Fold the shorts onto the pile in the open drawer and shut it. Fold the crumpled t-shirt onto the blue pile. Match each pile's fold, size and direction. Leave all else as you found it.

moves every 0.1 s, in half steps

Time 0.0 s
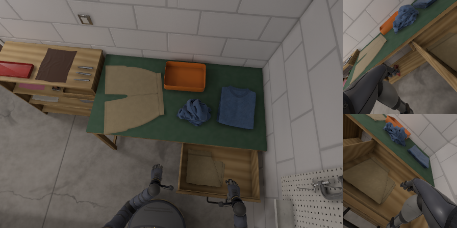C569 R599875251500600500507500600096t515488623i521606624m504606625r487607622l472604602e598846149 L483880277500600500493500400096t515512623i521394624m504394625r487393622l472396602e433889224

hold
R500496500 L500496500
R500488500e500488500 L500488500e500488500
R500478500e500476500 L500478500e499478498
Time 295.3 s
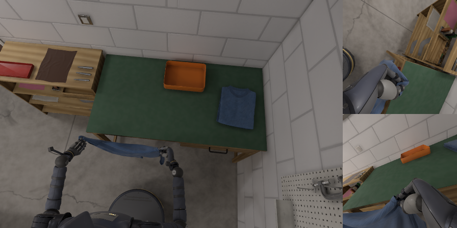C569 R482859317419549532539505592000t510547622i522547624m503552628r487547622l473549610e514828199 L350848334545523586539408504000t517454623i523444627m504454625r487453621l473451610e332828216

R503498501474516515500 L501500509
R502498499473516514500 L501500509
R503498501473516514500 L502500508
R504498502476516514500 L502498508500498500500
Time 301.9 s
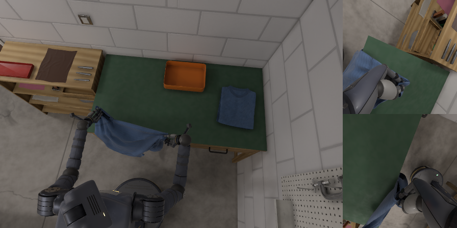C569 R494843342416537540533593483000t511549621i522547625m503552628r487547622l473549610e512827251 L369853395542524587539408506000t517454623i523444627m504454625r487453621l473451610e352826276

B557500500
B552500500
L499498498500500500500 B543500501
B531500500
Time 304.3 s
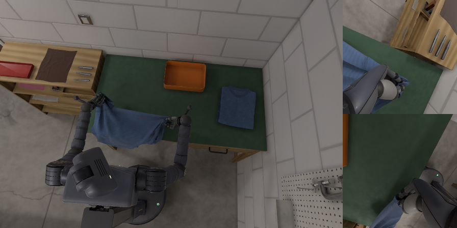C569 R496843369417537541533593484000t511549621i522547625m503552628r487547622l473549610e514828279 L371853422542524587539408507000t517454623i522444627m504454625r487453621l473451610e354826303

hold
hold
hold
hold
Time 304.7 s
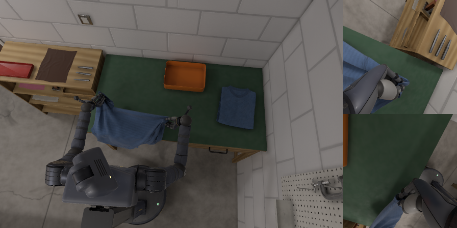C569 R496843369417537541533593484000t511549621i522547625m503552628r487547622l473549610e514828279 L371853422542524587539408507000t517454623i522444627m504454625r487453621l473451610e354826303

hold
hold
hold
hold
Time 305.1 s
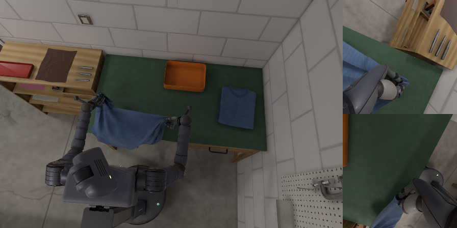C569 R496843369417537541533593484000t511549621i522547625m503552628r487547622l473549610e514828279 L371853422542524587539408506000t517454623i522444627m504454625r487453621l473451610e354826303

hold
hold
hold
hold
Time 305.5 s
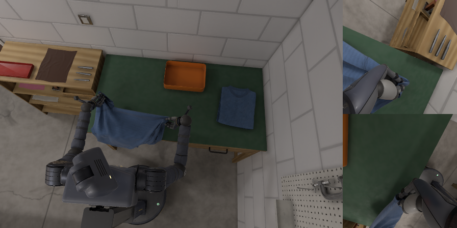C569 R496843369417537541533593484000t511549621i522547625m503552628r487547622l473549610e514828279 L371853422542524587539408506000t517454623i522444627m504454625r487453621l473451610e354826303

hold
hold
hold
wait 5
R500492500498500501500
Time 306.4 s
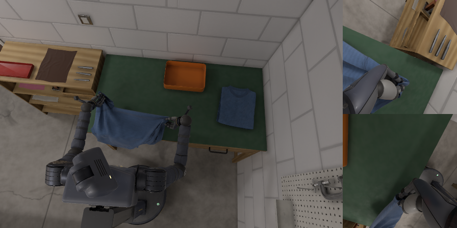C569 R496843369417537541533593483000t511549621i522547625m503552628r487547622l473549610e514828279 L371853422542524587539408506000t517454622i522444627m504454625r487453621l473451610e354826303

R500484500e518492503
R498472501498500504500e531484505
R499464503496500505500e536480509
R498458504494500506500e537478515
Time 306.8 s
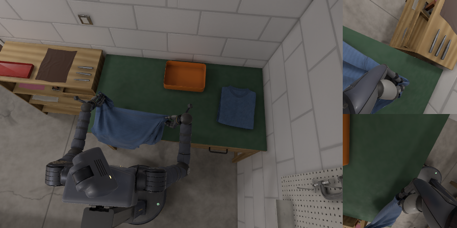C569 R495836369416536540531593481000t511549621i522547625m503552628r487547622l473549610e520825280 L371853422542524587539408506000t517454623i522444627m504454625r487453621l473451610e354826303

R498454504493500509500e536476518
R497450507493500509500e536472521
R496450509493502509500e533470524
R497452514492502510500e531468528
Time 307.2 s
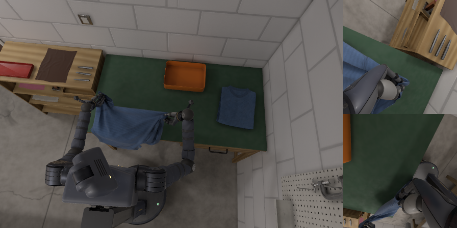C569 R494826371414533539526594477000t511549621i522548625m503552628r487547622l473549610e527819284 L371853422542524587539408506000t517454623i522444627m504454625r487453621l473451610e354826303

R497454518490500511500e529466532
R498458524491500512500e526466536
R498464532493500511500e523466538
R499470533492500510500e518466538
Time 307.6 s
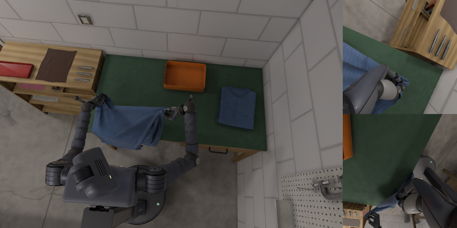C569 R493816377411528537517594470000t511549621i522548625m503552628r487547622l473549610e533811292 L371853422542524587539408507000t517454623i522444627m504454625r487453621l473451610e354826303

R500476531492500507500e517466532
R498484524496500505500t510534478e511474522
R500488516498502504500e508482514
hold
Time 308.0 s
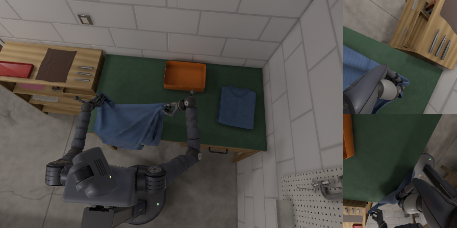C569 R493813382411526537514593466000t511549621i522548625m503552628r487547622l473549610e536805298 L371853422542524587539408506000t517454623i522444627m504454625r487453621l473451610e354826303

hold
R500498500
hold
hold
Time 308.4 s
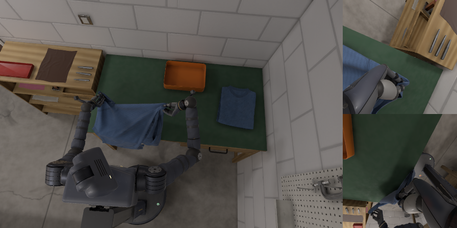C569 R493813382411526537514593467000t511549621i522548625m503552628r487547622l473549610e536805298 L371853422542524587539408506000t517454623i522444627m504454625r487453621l473451610e354826303

R500500500
hold
hold
hold
hold
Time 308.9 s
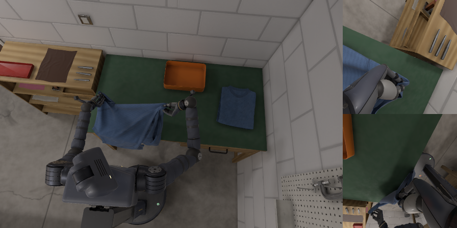C569 R493813382411526537514593467000t511549621i522548625m503552628r487547622l473549610e536805298 L371853422542524587539408506000t517454623i522444627m504454625r487453621l473451610e354826303

hold
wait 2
R503506501 L501500502
R505514501502498499500 L504502502
R508524502 L508502505
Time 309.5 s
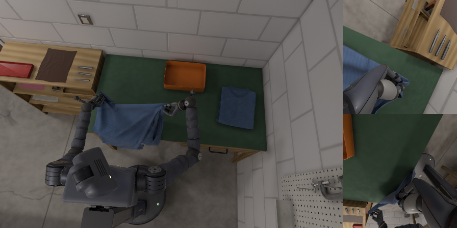C569 R494815382411526536514593467000t511549621i522548625m503552628r487547622l473549610e536805298 L371853423542524587539408506000t517454623i522444627m504454625r487453621l473451610e354826303

R511532503503498498500 L509502507
R514540503504498495500 L510502508
R515544505506498494500 L512504509
R515546505506498494500 L512506509
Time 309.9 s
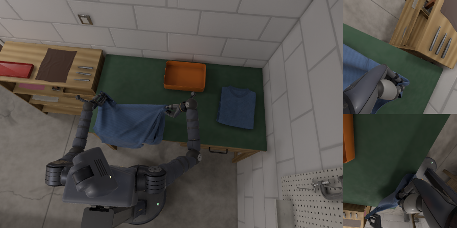C569 R496823383411528536518594471000t511549621i522548625m503552628r487547622l473549610e536807295 L374854424542524587539408506000t517454623i522444627m504454625r487453621l473451610e356826305

R514546503504498495500 L512504509
R514546503504498495500 L512504509
R515546505507498496500 L511504510
R516546504507498496500 L511504510
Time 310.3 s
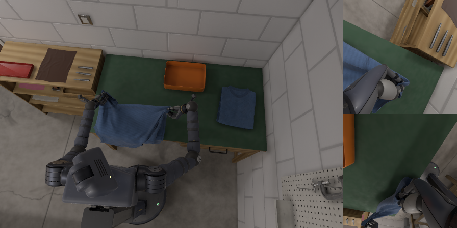C569 R499832384411529535521594475000t511549621i522548625m503552628r487547622l473549610e535809293 L376855426542524587539408506000t517454623i522444627m504454625r487453621l473451610e358825307

R516546504504498495500 L512504509
R515544505504498495500 L512504509
R515544505506500494500 L512506509
R514546503506500494500 L512504509
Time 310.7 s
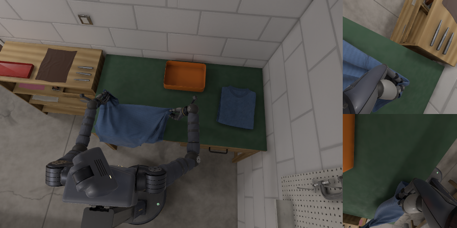C569 R503844385412531535525595480000t511549621i522548625m503552628r487547622l473549610e534810292 L379856428542524587539408506000t517454623i522444627m504454625r487453621l473451610e360825309

R514546503506498494500 L511504510
R515546505506498494500 L510504508
R515544505504498495500 L511504507
R512540504504498495500 L511504507
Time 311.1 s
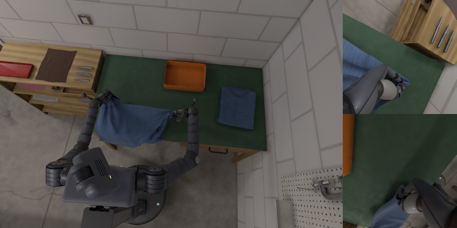C569 R506854386412533535529594484000t511549621i522548625m503552628r487547622l473549610e532812292 L381857430542524587539408506000t517454623i522444627m504454625r487453621l473451610e362824311

R512534504504498495500 L510504508
R510526501 L507502508
R505516501503500498500 L505502504
R501508502
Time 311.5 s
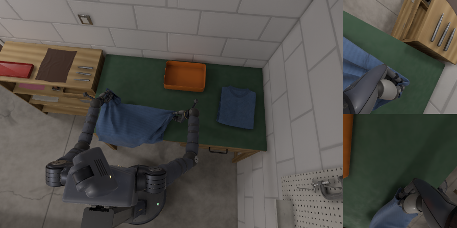C569 R508860387413534535531594487000t511549621i522548625m503552628r487547622l473549610e531812293 L383858432542524587539408506000t517454623i522444627m504454625r487453621l473451610e364823312

R500502500
hold
hold
hold
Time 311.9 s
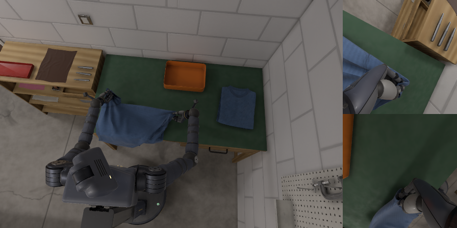C569 R508860387413534535531594487000t510549621i522548625m503552628r487547622l473549610e531813293 L383858432542524587539408506000t517454623i522444627m504454625r487453621l473451610e364823312

B504500500
B515500500
B529500500
B542500500
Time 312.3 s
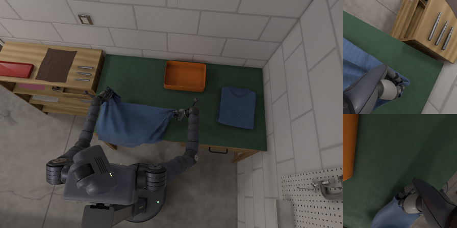C569 R509859392413534536531594488000t510549621i522548625m503552628r487547622l473549610e532813299 L384857436542523588539408506000t517454623i522444627m504454625r487453621l473451610e364823318

B552500500
B556500500
B555500500
B550500500
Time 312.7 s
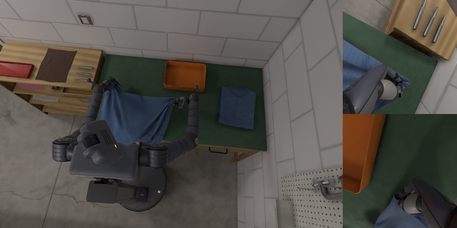C569 R511861417413534535531594487000t510549621i522548625m503552628r487547622l473549610e533813323 L385858462542524587539408507000t517454623i522444627m504454625r487453621l473451610e366823342

B540500500
B527500501
B512500501
hold
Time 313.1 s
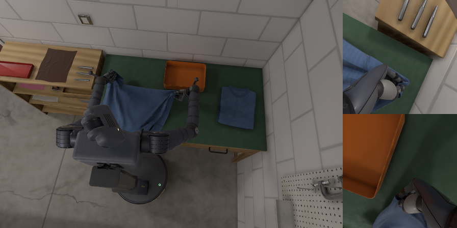C569 R511861430413534535531594487000t511549621i522548625m503552628r487547622l473549610e534813336 L386859475542524587539408507000t517454622i522444627m504454625r487453621l473451610e367823355

hold
hold
hold
hold
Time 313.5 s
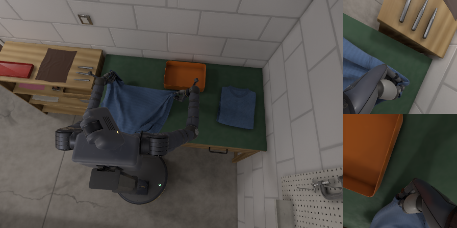C569 R511860429413534535531594487000t510549621i522548625m503552628r487547622l473549610e534813335 L386858474542524588539408506000t517454622i522444627m504454625r487453621l473451610e367823354

hold
hold
hold
hold
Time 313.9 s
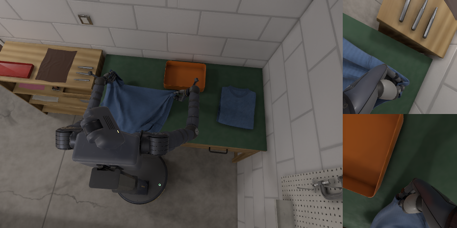C569 R511860429413534535531594487000t510549621i522548625m503552628r487547622l473549610e534813335 L386858474542524587539408506000t517454623i522444627m504454625r487453621l473451610e367823355

hold
hold
hold
hold
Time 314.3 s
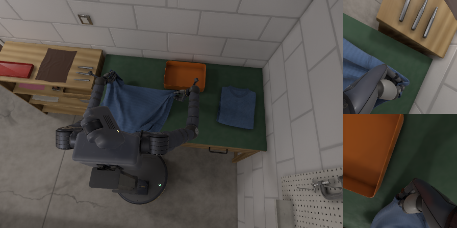C569 R511861429413534535531594487000t510549621i522548625m503552628r487547622l473549610e534813335 L386858474542524587539408507000t517454623i522444627m504454625r487453621l473451610e367823355

hold
hold
hold
hold
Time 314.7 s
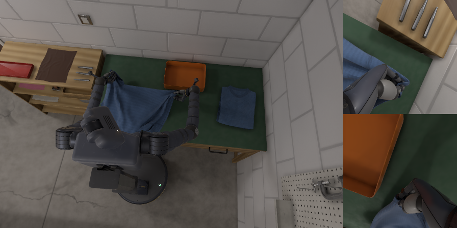C569 R511860429413534535531594487000t510549621i522548625m503552628r487547622l473549610e534813335 L386858474542524587539408507000t517454623i522444627m504454625r487453621l473451610e367823355

hold
hold
hold
hold
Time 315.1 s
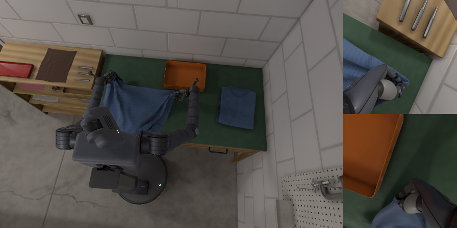C569 R511860429413534535531594487000t510549621i522548625m503552628r487547622l473549610e534813335 L386858474542524587539408506000t517454623i522444627m504454625r487453621l473451610e367823355

hold
hold
hold
R503504501 L500502500
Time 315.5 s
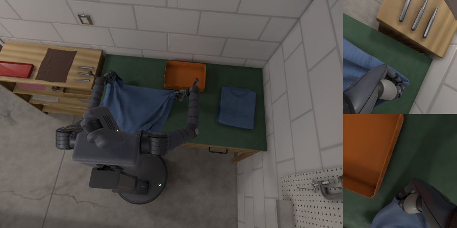C569 R511860429413534535531594487000t510549621i522548625m503552628r487547622l473549610e534813335 L386858474542524587539408506000t517454623i522444627m504454625r487453621l473451610e367823355

R505508504 L499508503
R509512507 L500514504497498499500
R511516507499500498500 L500518507
R512520509 L501520509497500499500
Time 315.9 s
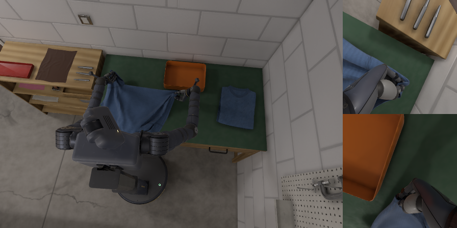C569 R513864431413534535532594487000t510549621i522548625m503552628r487547622l473549610e533812337 L386861475542525587539408508000t517454623i522444627m504454625r487453621l473451610e368822356

R516522511499500498500 L501522509497500499500
R516524511 L501524509497498499500
R516524511499500498500 L501524509497498499500
R516524511500500496500 L501524509497498499500
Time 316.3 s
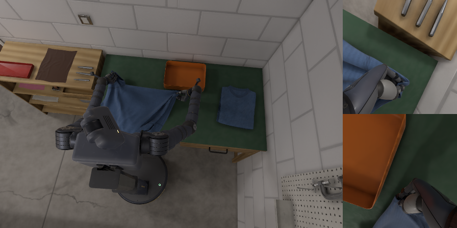C569 R517869433413535535533594486000t511549621i522548625m503552628r487547622l473549610e531811342 L386867477541527587538408510000t517454623i522444627m504454625r487453621l473451610e369820359

R517522513 L499526510496498498500
R516522511 L499524510495498499500
R516522511499502498500 L500524507
R516522511 L500522507497498499500
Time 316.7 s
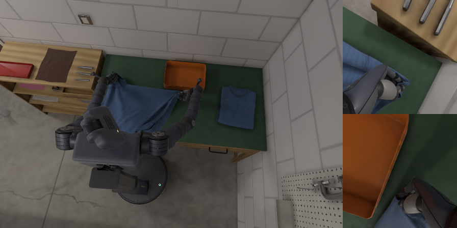C569 R520874436414537535534593486000t510549621i522548625m503552628r487547622l473549610e529808348 L386873479540529587537408514000t517454623i522444627m504454625r487453621l473451610e371817363

R515518510499500498500 L499520505
R509514507 L499512505
R507510503 L499510503498500501500
hold
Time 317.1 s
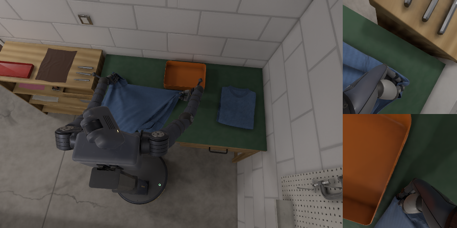C569 R522877437414537535534593486000t511549621i522548625m503552628r487547622l473549610e526805354 L386875480540530587537408515000t517454623i522444627m504454625r487453621l473451610e372815366

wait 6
L500500500
hold
hold
hold
hold
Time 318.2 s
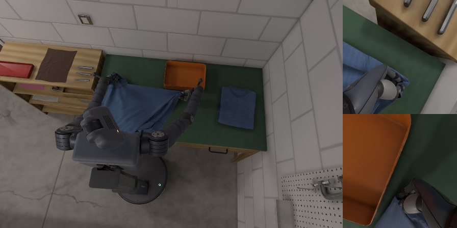C569 R522877437414537535534593486000t511549621i522548625m503552628r487547622l473549610e526805354 L386875480540530587537408515000t517454623i522444627m504454625r487453621l473451610e372815366

R500498500503498498500 L499494498
R502494499509496495500 L499486494
R501492497514492492500 L498478489
R501488495518490491500 L499472487
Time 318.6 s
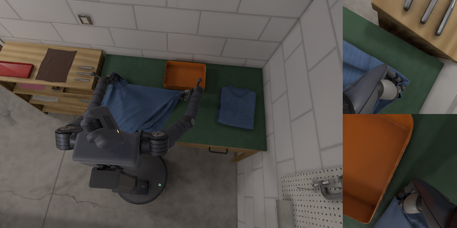C569 R522876437414538534539592494000t510549621i522547625m503552628r487547622l473549610e528807350 L386872478540530587537408515000t517454623i522444627m504454625r487453621l473451610e372817363

R499486491522488489500 L500468484
R498486492523488488500 L499466479e485518474
R499486491525486487500 L500466477e484518473
R498486489525486487500m503481489 L500466477
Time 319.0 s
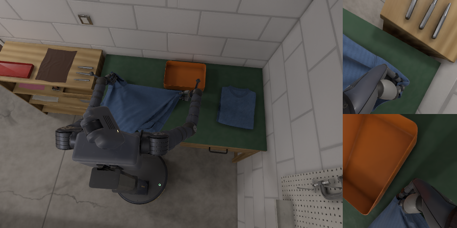C569 R522873435415540532547587515000t510550621i522547625m503553628r487547622l473549610e531812340 L386865474540530587537408515000t517454623i522444627m504454625r487453621l473451610e369821358

R498488489525486487500 L499468475
R498488489526486489500 L499470475
R498488489526486489500 L498472473
R498490489525488487500 L498472473
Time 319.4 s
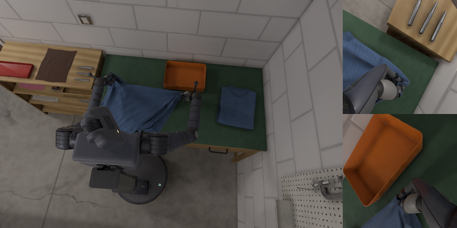C569 R521870432415542531552577536000t510550621i522547624m502553628r487547622l473549610e534815331 L385858468540530587537408515000t517454623i522444627m504454625r487453621l473451610e367825352

R498492489525488487500 L499474471
R499492487525486487500 L498476469
R498492485525486487500 L498480469
R499494487525486487500 L498480469500502500500e484510477
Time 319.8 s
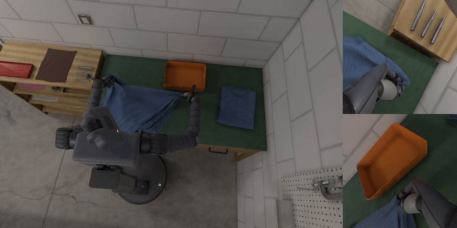C569 R521869429416545531554563555000t509550621i522546624m502553628r487547622l473549610e535817323 L385853461540530587537408515000t517454623i522444627m504454625r487453621l473451610e366827346

R498496485525486487500 L498480466498504501500e478508476
R497494483526486489500 L496480463499506503500
R497494483526486489500 L497480460499506503500
R499496482525486487500 L496482458498506504500
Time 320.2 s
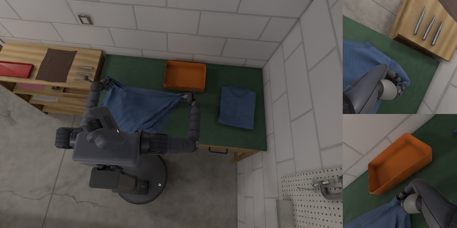C569 R521868426417546531553548570000t509550621i522546624m502553628r487547622l473549610e535819316 L384849453542532585539409514000t517454623i522444627m504454625r487453621l473451610e362829340

R498494480525486487500 L498482457499506503500
R498496480525486487500 L498482457499506503500
R498496480525488487500 L497484455498506504500
R498496480523488488500 L497486455498506504500
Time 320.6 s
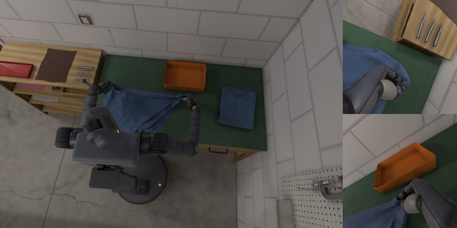C569 R520867422419549532548526584000t509550621i522546624m502554628r487547622l473549610e533821310 L384845442546534582543411514000t517454622i522444627m504454625r487453621l473451610e358831333

R497496479523486488500 L495488454499506503500
R497496479525486487500 L497490453499506503500e506510459
R497498479528486488500 L496494451498506501500e509510460
R497500479526484489500 L497496453498506501500e492506460
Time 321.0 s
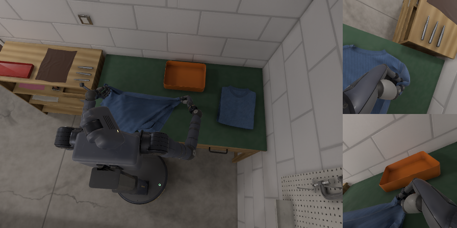C569 R520867417420550532540505591000t509550621i521546624m502554628r487547622l473549610e530823305 L383843431549536580545411513000t517454622i522444627m504454625r487453621l473451610e358833325

R498500478522484487500 L494500452498508504500
R498500480521482485500 L494504452497510507500
R497504479522480487500 L493508450497512507500
R498506478522482487500 L495512449497512507500
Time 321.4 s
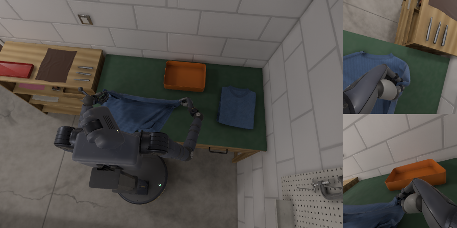C569 R519867412421553530527486595000t509550620i521545624m502554628r487547622l473549610e526826304 L382844420553540575549414511000t517454622i523444627m504454625r487453621l473451610e354833316

R498508478521482485500 L497516448497512507500
R498510478521482485500 L496520446497512507500e471490452
R498510478522482487500 L494522448496512505500
R498510480521482488500 L495522454496512505500
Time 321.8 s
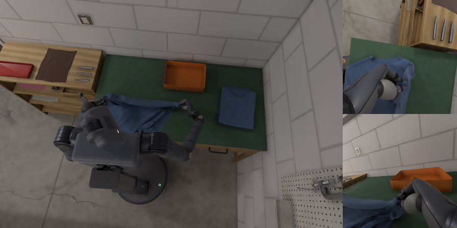C569 R519869407423556529512468594000t509550620i521545624m502554628r487547622l473549610e523827304 L381849408558544569554416509000t517454622i523444627m504454625r487453621l473451610e348831305

R498506489 L498514473
R500502496502496496500 L499504491
hold
R500500500500500500500 L500500500
hold
